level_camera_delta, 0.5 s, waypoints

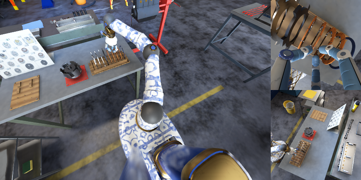R -204 534 684, -18 96 20, 89 7 46, 17, tips 0 -17 147, 14 8 147, -14 8 147. Base. Camera 688, 0 88 47, 100 0 0

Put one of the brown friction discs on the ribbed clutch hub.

R496526504498499503499t500500500i500500500m500500500 B500500500
